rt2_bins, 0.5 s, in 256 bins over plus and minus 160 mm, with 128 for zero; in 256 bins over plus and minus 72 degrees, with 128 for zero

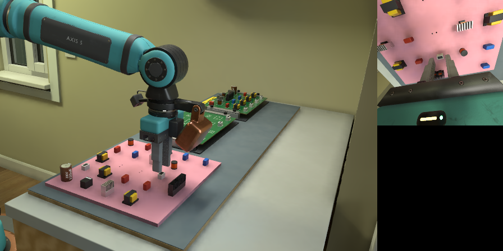R 700 0 57, 0 0 -100, 15 99 0, 27. Camera 975 -674 409, -29 90 -33, 95 32 5

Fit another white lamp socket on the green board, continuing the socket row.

0 128 128 113 128 128 128 193
